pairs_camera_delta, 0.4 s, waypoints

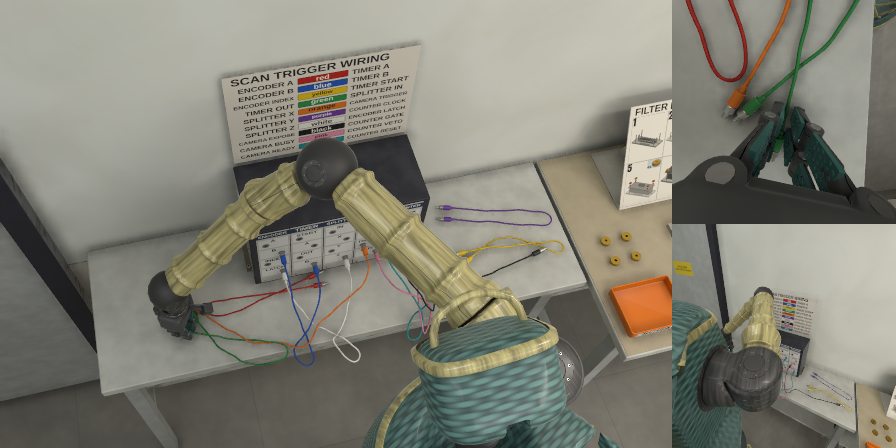R -372 255 1808, -4 48 87, -25 84 -48, 11. Base. Camera 1729, 3 -49 -87

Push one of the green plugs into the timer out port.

position x=+0 y=-3 z=-6 rotation rx=-0.1 ry=+0.1 rz=+0.1 grip=-11 | base forward=+0 left=+0 turn_left=+0.0
